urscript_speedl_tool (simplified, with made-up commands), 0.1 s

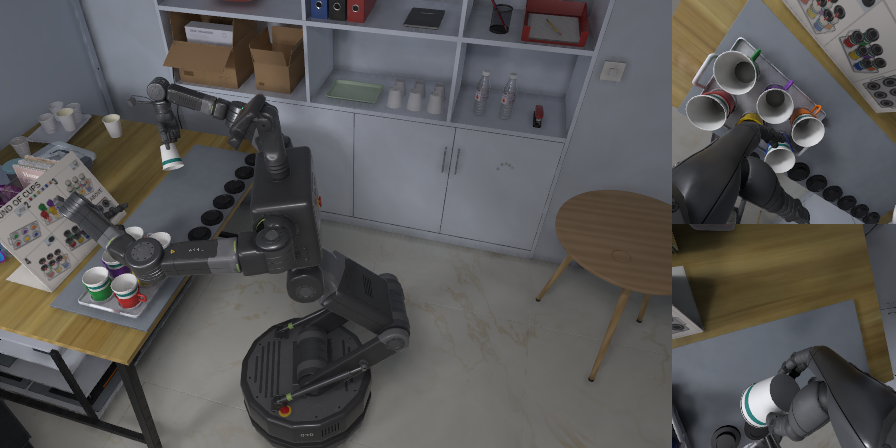R -645 1120 1703, 22 71 -67, -24 70 67, 48, tips 15 14 124, 24 78 126, 6 77 125, -10 40 64, -21 39 58. L -696 1130 1298, 41 38 83, 19 -92 33, 93, tips 15 7 124, 23 -101 126, 6 -101 125, -10 -41 66, -22 -39 59. Base. Camera 2094, -1 66 75, 100 1 0

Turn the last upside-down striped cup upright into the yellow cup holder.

right: speedl(in_tool([0.083, -0.150, 0.161, 0.61, 0.33, 0.24]), a=5)
right: rq_move(134)
right: set_thumb([0.000, 0.000, 0.000])
right: set_index([0.000, 0.000, 0.000])
right: set_middle([0.000, 0.000, 0.000])
right: set_ring([0.000, 0.000, 0.000])
right: set_little([0.000, 0.000, 0.000])
left: speedl(in_tool([-0.013, 0.042, 0.025, -0.81, 0.58, -0.14]), a=5)
left: rq_move(7)
left: set_thumb([0.000, 0.000, 0.000])
left: set_index([0.000, 0.000, 0.000])
left: set_middle([0.000, 0.000, 0.000])
left: set_ring([0.000, 0.000, 0.000])
left: set_little([0.000, 0.000, 0.000])
set_base([0.000, 0.000, 0.00])
